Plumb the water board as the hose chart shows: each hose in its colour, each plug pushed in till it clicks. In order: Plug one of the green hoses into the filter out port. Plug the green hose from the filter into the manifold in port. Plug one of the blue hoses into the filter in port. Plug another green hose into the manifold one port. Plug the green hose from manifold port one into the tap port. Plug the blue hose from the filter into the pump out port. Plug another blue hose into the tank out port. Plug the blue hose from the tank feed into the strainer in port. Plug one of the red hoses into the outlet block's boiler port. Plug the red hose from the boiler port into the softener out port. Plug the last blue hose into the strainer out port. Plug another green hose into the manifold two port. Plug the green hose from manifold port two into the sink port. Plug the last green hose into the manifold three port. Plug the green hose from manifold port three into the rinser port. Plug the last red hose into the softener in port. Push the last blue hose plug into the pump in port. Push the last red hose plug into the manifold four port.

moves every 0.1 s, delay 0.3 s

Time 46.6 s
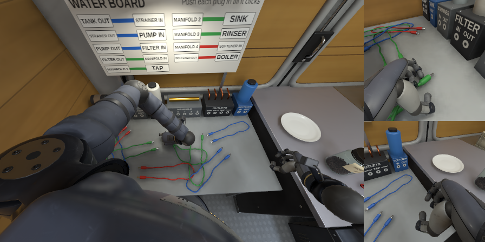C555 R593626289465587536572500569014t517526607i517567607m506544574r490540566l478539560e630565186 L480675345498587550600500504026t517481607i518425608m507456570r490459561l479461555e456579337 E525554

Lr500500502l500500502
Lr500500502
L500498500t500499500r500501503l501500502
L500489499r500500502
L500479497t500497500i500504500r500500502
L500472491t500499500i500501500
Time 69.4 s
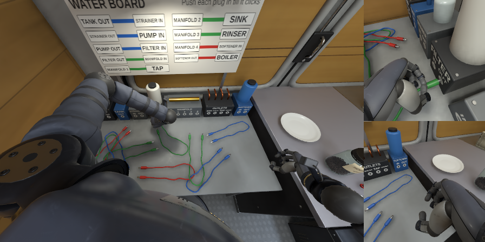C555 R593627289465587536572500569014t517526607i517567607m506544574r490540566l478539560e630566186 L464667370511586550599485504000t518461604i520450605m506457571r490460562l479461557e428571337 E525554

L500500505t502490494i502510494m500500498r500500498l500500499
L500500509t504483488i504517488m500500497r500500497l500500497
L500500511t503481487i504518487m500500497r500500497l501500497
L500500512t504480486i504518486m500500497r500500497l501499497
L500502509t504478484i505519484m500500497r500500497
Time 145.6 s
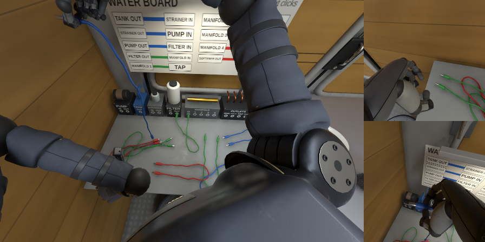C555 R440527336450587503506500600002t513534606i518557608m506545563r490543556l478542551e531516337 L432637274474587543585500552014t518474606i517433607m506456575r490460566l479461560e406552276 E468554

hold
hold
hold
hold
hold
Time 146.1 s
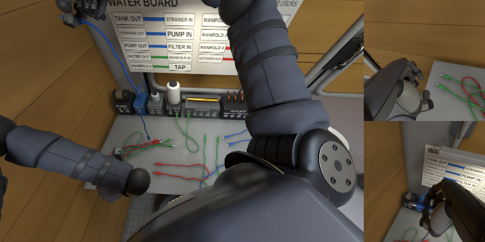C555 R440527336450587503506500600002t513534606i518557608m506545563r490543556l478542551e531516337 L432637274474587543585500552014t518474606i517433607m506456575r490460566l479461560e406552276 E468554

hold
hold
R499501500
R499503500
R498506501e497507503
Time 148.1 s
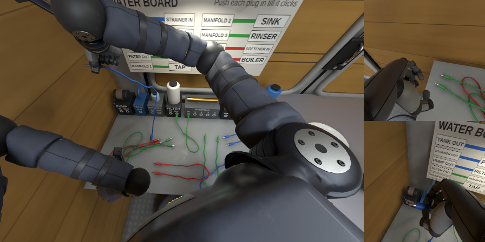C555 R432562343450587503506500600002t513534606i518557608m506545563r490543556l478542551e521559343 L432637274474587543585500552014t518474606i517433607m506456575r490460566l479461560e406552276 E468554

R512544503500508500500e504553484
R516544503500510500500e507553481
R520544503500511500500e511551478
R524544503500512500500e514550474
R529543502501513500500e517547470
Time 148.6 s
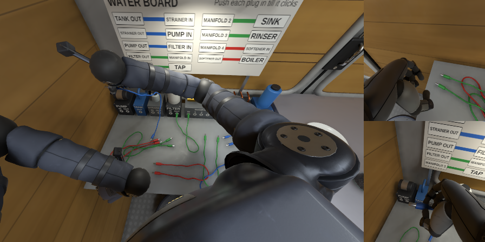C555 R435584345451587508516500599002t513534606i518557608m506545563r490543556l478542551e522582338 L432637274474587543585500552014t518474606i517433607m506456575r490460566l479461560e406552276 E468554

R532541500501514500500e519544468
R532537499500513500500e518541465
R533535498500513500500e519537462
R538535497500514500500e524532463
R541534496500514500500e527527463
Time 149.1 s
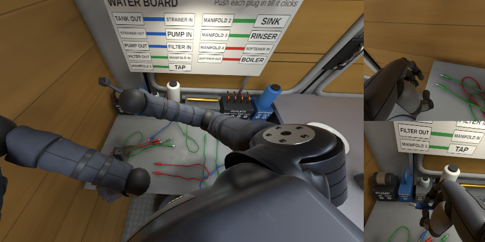C555 R450608347454586519539500592002t512534606i518557608m506545563r490543556l478542551e530609323 L432637274474587543585500552014t518474606i517433607m506456575r490460566l479461560e406552276 E468554

R540531495501514499500e526523462
R539527493501513499500e524519461
R539524492500512500500e524516462
R538521492500511500500e523513463
R536518491500510499500e521509465
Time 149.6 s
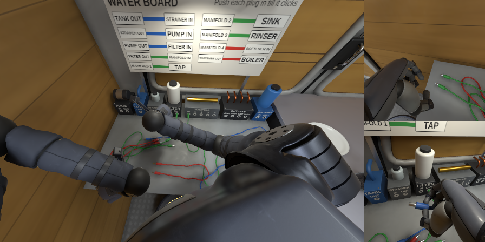C555 R473628345461586531563500578002t512534606i518557608m506545563r490543556l478542551e546628297 L432637274474587543585500552014t518474606i517433607m506456575r490460566l479461560e406552276 E468554

R535516490500509499500e520506466
R533514491500509500500e519504468
R530512491500508500500e517502471
R527510491500507500500e515500474
R524508492500506500500e514499477
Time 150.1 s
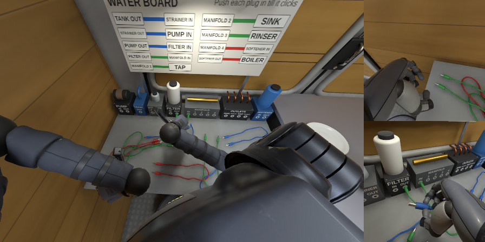C555 R494639341468587538576500565002t512534606i518557608m506545563r490543556l478542551e558633278 L432637274474587543585500552014t518474606i517433607m506456575r490460566l479461560e406552276 E468554

R521506493500505499500e511499481
R518504494500504499500e509499484
R514503495500504500500e508498487
R510502496500503500500e506498490
R507502497e504499493
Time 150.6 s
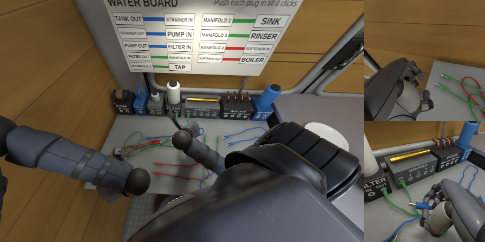C555 R508643336472587541583500555002t512534606i518557608m506545563r490543556l478542551e566632266 L432637274474587543585500552014t518474606i517433607m506456575r490460566l479461560e406552276 E468554

R504501499500501500500
hold
hold
hold
hold
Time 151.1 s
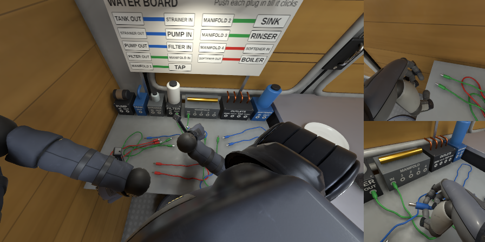C555 R512644335474587542585500552002t512534606i518557608m506545563r490543556l478542551e568632263 L432637274474587543585500552014t518474606i517433607m506456575r490460566l479461560e406552276 E468554

R500500499500494500500e506498493
R500500500500487500500e514495488
R502500501501481500500
R502499501501476500500
R502499502500474500500
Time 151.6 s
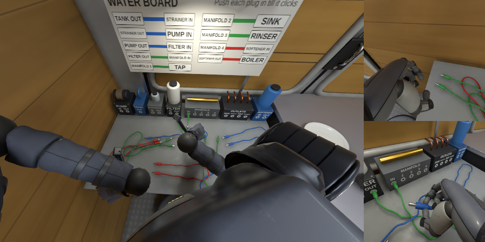C555 R512644335472587541583500555002t512534606i518557608m506545563r490543556l478542551e569631261 L432637274474587543585500552014t518474606i517433607m506456575r490460566l479461560e406552276 E468554

R501500502500473500500
R501500502500474500500e547470520
R501499501500476500500
R500499501500480500500
R500499501500486501500
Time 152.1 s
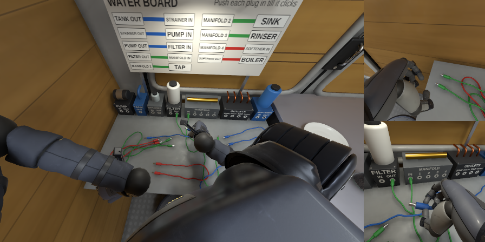C555 R512645335458587526551500586002t512534606i518557608m506545563r490543556l478542551e589622264 L432637274474587543585500552014t518474606i517433607m506456575r490460566l479461560e406552276 E468554

R501499500500493501500
R500500499500498500500
hold
hold
B500500501
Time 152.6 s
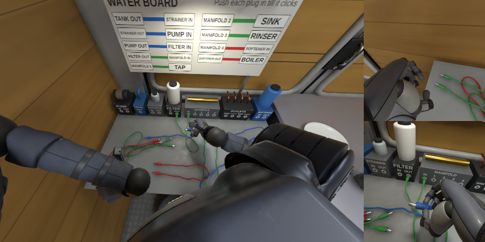C555 R512644335451587511522500598002t512534606i518557608m506545563r490543556l478542551e604609272 L432637274474587543585500552014t518474606i517433607m506456575r490460566l479461560e406552276 E468554

B500500510
B500500525
B500500542
L498500499 B500500555
R498500500 B500500563
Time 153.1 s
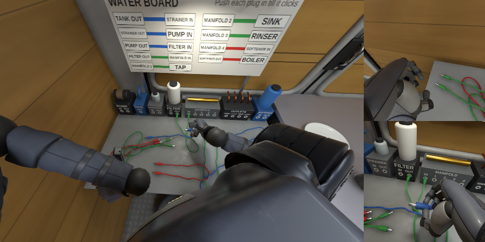C555 R512644335451587511522500598002t512534606i518557608m506545563r490543556l478542551e603610273 L432637274474587543585500552014t518474606i517433607m506456575r490460566l479461560e405552275 E468554

B500500565
B500500561
B500500552
B500500539
B500500522
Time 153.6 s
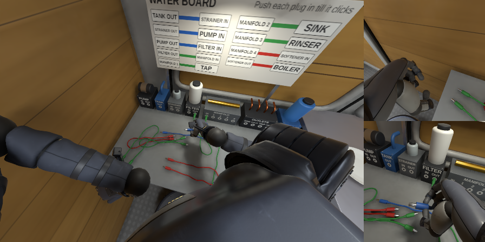C555 R512644335451587511522500598002t512534606i518557608m506545563r490543556l478542551e603610274 L432637274474587543585500552014t518474606i517433607m506456575r490460566l479461560e405552274 E468554

R501499500
R502499500 L502500501
R502500500
L500500500
hold
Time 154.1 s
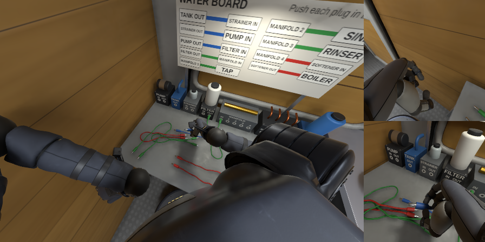C555 R512644335451587511522500598002t512534606i518557608m506545563r490543556l478542551e604610272 L432637274474587543585499552014t518474606i517433607m506456575r490460566l479461560e406552276 E468554

hold
hold
hold
E493500
E472500
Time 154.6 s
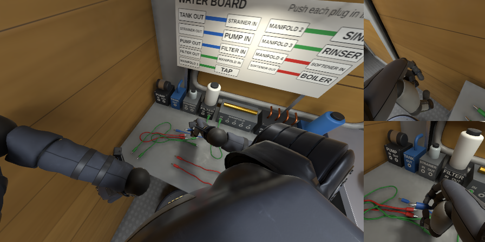C555 R512644335451587511522500598002t512534606i518557608m506545563r490543556l478542551e604609272 L432637274474587543585500552014t518474606i517433607m506456575r490460566l479461560e406552276 E468554

E447500
E433500
E441500
hold
hold
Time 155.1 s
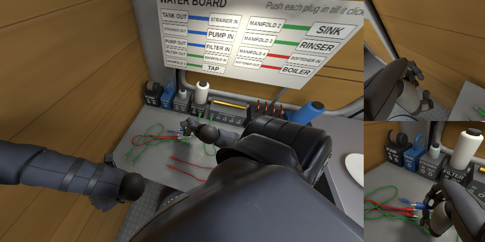C555 R493644335450587502504500600002t512534606i518557608m506545563r490543556l478542551e595609290 L425637262467587537575500567014t518474606i517433607m506456575r490460566l479461560e399552259 E458554

hold
hold
hold
hold
hold
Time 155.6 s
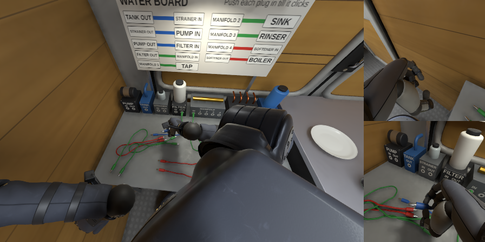C555 R480644334450587496492500600002t512534606i518557608m506545563r490543556l478542551e587609302 L422637252463587533566500575014t518474606i517433607m506456575r490460566l479461560e397552246 E451554

R501502502501506500500
R502504505501514500500
R503505507501520499500
R503507508502524498500e471528473
R503508509503526498500e465528473
R502508510502527499500e461527475
R502508510502528498500e458524478
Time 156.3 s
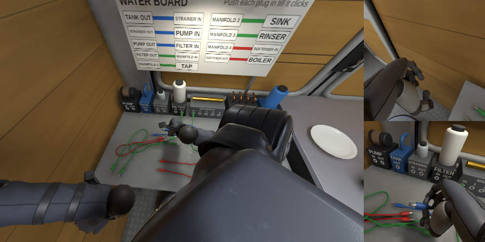C555 R482647338452587512520498598002t512534606i518557608m506545563r490543556l478542551e578620291 L422637252463587533566500576014t518474606i517433607m506456575r490460566l479461560e397552246 E451554

R502508510502528497500e455520483
R502508511502528498500e455516487
R502508511501528498500e454513491
R502508511501528497500e454510495
R502508512501528497500e454506500
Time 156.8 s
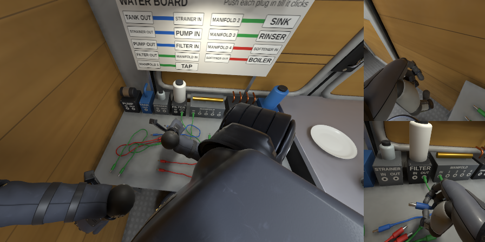C555 R483650344466587535562493578002t512534606i518557608m506545563r490543556l478542551e560630282 L422637252463587533566500576014t518474606i517433607m506456575r490460566l479461560e397552246 E451554

R502508512500528497500e454503503
R502508512500528497500e455501506
R502508514500528497500e455498508
R502509516500526498500e453495505
R502513522499522498500e458492511
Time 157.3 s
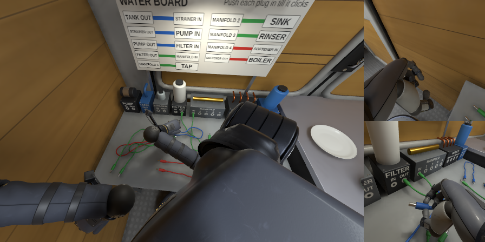C555 R486655351493588547593489535002t512534606i518557608m506545563r490543556l478542551e535635280 L422637252463587533566500576014t518474606i517433607m506456575r490460566l479461560e397552246 E451554

R502517528498518498500e468491524
R503517531498512499500e484492532
R504516531498506500500e491493528
R504514527e493494519
R502512521
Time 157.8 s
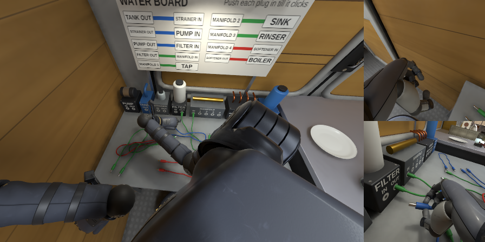C555 R488663364518588543598484492002t512534606i518557608m506545563r490543556l478542551e512631291 L422637252463587533566499575014t518474606i517433607m506456575r490460566l479461560e397552246 E451554

R501506511
hold
R500500500
hold
R500500500499500500500
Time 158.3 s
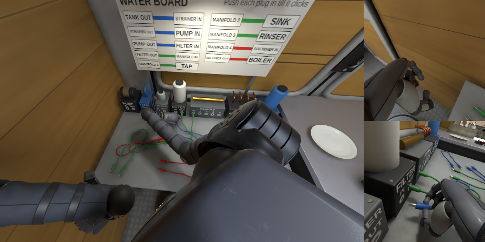C555 R489668374518589542598484490002t512534606i518557608m506545563r490543556l478542551e509629297 L422637252463587533566500575014t518474606i517433607m506456575r490460566l479461560e397552246 E451554

hold
R500499502500502500500
R500499507500510500500
R499498512499516500500
R499499510499511499500
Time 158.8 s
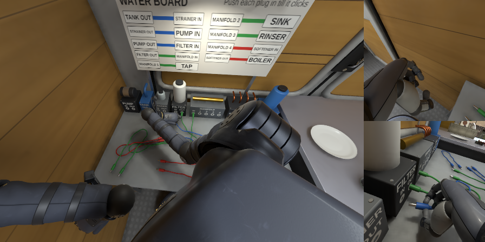C555 R489669374519589541598484490002t512534606i518557608m506545563r490543556l478542551e509629297 L422637252463587533566500576014t518474606i517433607m506456575r490460566l479461560e397552246 E451554

R500500507
R501499505
R501499505500500501500
hold
Rt503510496i503485490
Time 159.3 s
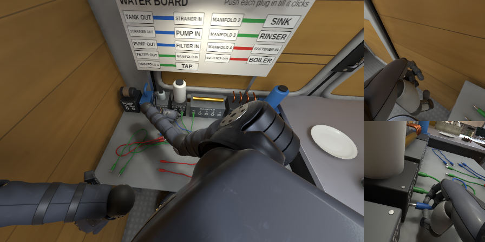C555 R490668378526589537595483474001t512535606i518557608m506545563r490543556l478542551e502624305 L422637252463587533566500575014t518474606i517433607m506456575r490460566l479461560e397552246 E451554

hold
hold
hold
R500499500
R499499497500500500500
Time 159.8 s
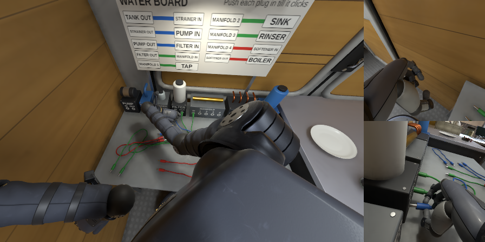C555 R490668379525590536595484474001t510535606i519557608m506545563r490543556l478542551e502623306 L422637252463587533566499575014t518474606i517433607m506456575r490460566l479461560e397552246 E451554

R500500497498503500500
R501500500497505500500
R501500502498504500500
R501500502
R501500503
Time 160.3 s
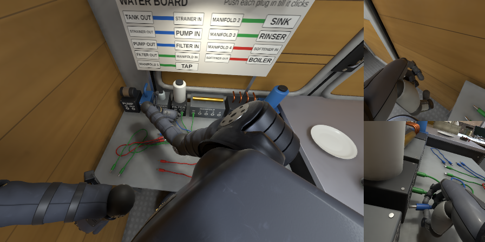C555 R490668378526590534594484472001t510535606i520556608m506545563r490543556l478542551e502623305 L422637252463587533566500575014t518474606i517433607m506456575r490460566l479461560e397552246 E451554

R500500505
hold
R500499504
hold
hold
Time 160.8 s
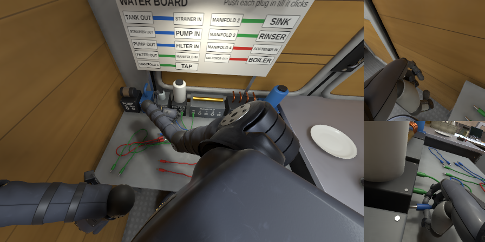C555 R490668379527591532594483469001t509535606i520557608m506545563r490543556l478542551e500622308 L422637252463587533566499575014t518474606i517433607m506456575r490460566l479461560e397552246 E451554

hold
hold
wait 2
R499499500
R499499497
R500500497503501499500
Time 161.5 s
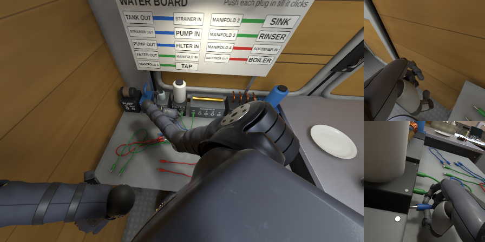C555 R490668379527591532594483469000t509535606i520556608m506545563r490543556l478542551e500622308 L422637252463587533566499575014t518474606i517433607m506456575r490460566l479461560e397552246 E451554

R500500499507501498500
R500499501
R500499502502500500500
R500500504t506509496
R501500504
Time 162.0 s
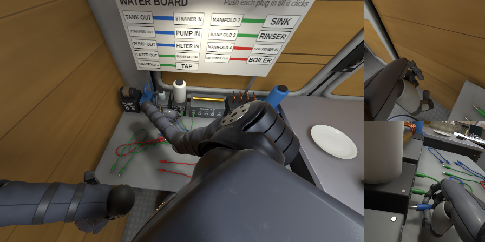C555 R490668378529588537593483468000t509535606i520556608m506545563r490543556l478542551e501622306 L422637252463587533566500576014t518474606i517433607m506456575r490460566l479461560e397552246 E451554

R501499505
hold
hold
R499500503494504501500
R498500502490507502500
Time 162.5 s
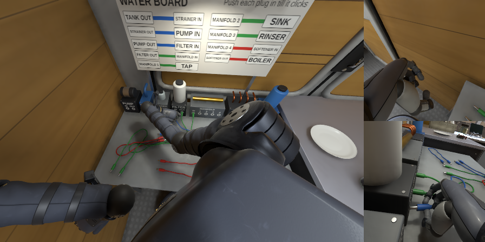C555 R490668380529588539593484467000t509535606i520556608m506545563r490543556l478542551e501622307 L422637252463587533566499575014t518474606i517433607m506456575r490460566l479461560e397552246 E451554

R498501503492505502500
R500502504
R502502504
R503501504
R503502504
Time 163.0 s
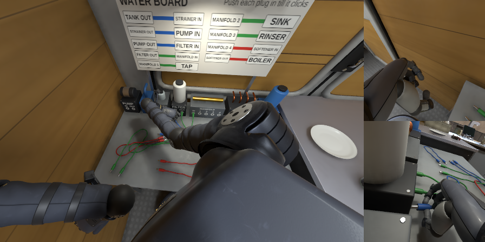C555 R490668379529592527591482463000t509535605i520556608m506545563r490543556l478542551e497619311 L422637252463587533566499575014t518474606i517433607m506456575r490460566l479461560e397552246 E451554

R503502503
R502500503500501500500
hold
R501497503t507508497i502486489
R500496503
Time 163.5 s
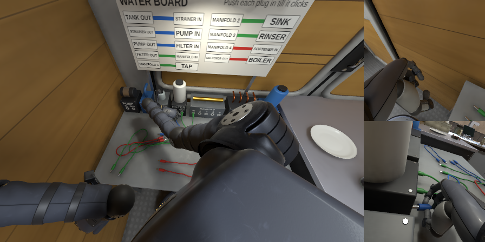C555 R490669379529592527591482463000t508535605i520556608m506545563r490543556l478542551e498619311 L422637252463587533566499575014t518474606i517433607m506456575r490460566l479461560e397552246 E451554

R498496503
R498496504
R498496504
R497497504
hold
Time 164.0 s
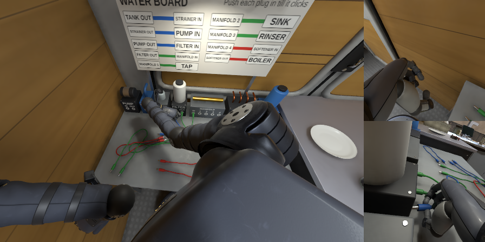C555 R490668379529592527591482462000t508535606i519556608m506545563r490543556l478542551e498619311 L422637252463587533566499575014t518474606i517433607m506456575r490460566l479461560e397552246 E451554

R499500504
R501502504
R502503504
hold
R503500505
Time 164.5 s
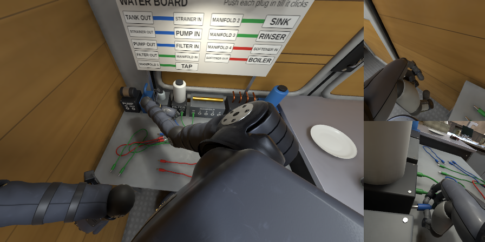C555 R489667379529592527591482462000t509535606i519556608m506545563r490543556l478542551e497618312 L422637252463587533566499575014t518474606i517433607m506456575r490460566l479461560e397552246 E451554

hold
hold
hold
hold
hold
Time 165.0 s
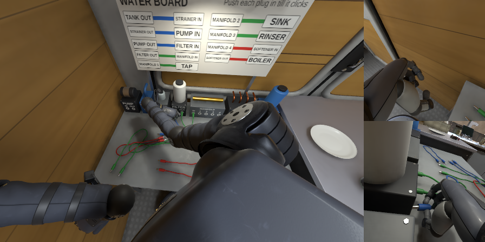C555 R490668380529592527591482462000t508535606i519556607m506545563r490543556l478542551e497618312 L422637252463587533566499575014t518474606i517433607m506456575r490460566l479461560e397552246 E451554

hold
hold
R500499501
R500499498501499500500
R500500499507493498500
R500500500513489497500
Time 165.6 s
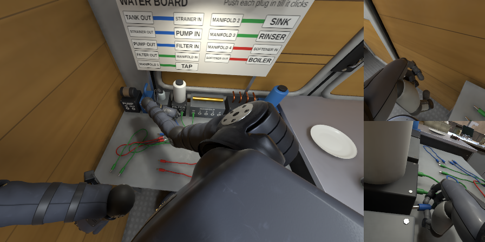C555 R490668380529592527591482462000t508535606i519556607m506545563r490543556l478542551e497618312 L422637252463587533566499575014t518474606i517433607m506456575r490460566l479461560e397552246 E451554

R500499501510492498500
R500499502
R500500504
R500500506
R500499506
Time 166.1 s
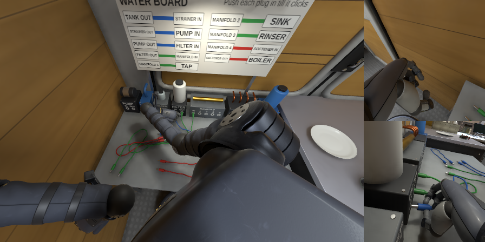C555 R490668380528586542594484471001t509534607i519556607m506545563r490543556l478542551e501623305 L422637252463587533566499575014t518474606i517433607m506456575r490460566l479461560e397552246 E451554

hold
hold
hold
R500499501
R500500498499501501500
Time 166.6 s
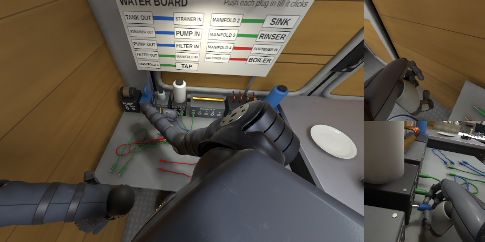C555 R490668381528586542594484471001t509534606i519556607m506545563r490543556l478542551e501623306 L422637252463587533566499575014t518474606i517433607m506456575r490460566l479461560e397552246 E451554

R502503499491506502500
R505505501484510503500
R503502502488507502500
R501501503495503501500
R501500505
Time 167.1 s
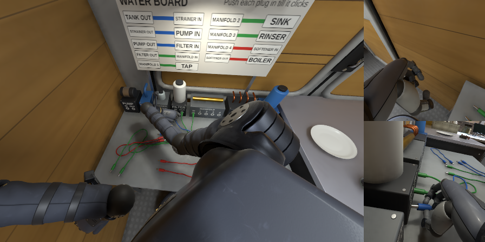C555 R490669379528589537594484469001t509534606i519556607m506545563r490543556l478542551e500622307 L422637252463587533566500575014t518474606i517433607m506456575r490460566l479461560e397552246 E451554

R501499507
R501499507
hold
R500500506
hold
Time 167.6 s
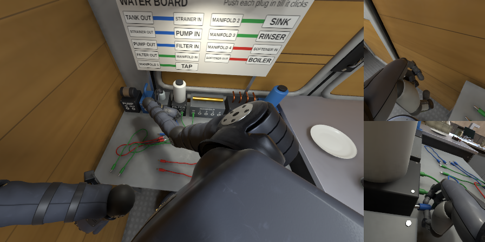C555 R491669380528593525592482464001t509535606i519556607m506545563r490543556l478542551e498618313 L422637252463587533566499575014t518474606i517433607m506456575r490460566l479461560e397552247 E451554

hold
hold
hold
R497497500503494502500
R494494493506488503500
R490493487507484504500
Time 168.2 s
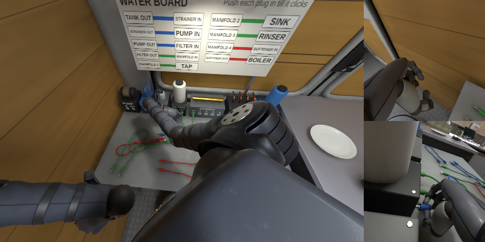C555 R491669380528593525592482464000t508535606i519556607m506545563r490543556l478542551e498618313 L422637252463587533566499575014t518474606i517433607m506456575r490460566l479461560e397552247 E451554

R485493482507482505500
R475494484506481504500e516513479
R466497488505482503500e509506491
R461501493504483503500e503501499
R459503495502484503500e500499503
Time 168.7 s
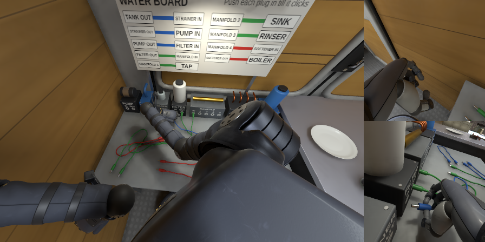C555 R484666374513591541599491488001t509534606i519556607m506545563r490543556l478542551e506628297 L422637252463587533566500576014t518474606i517433607m506456575r490460566l479461560e397552246 E451554

R459502496502484503500e495498502
R460501495502484503500e493497500
R461502495501484504500e496496505
R465506495501486503500e497497507
R475513497501490502500
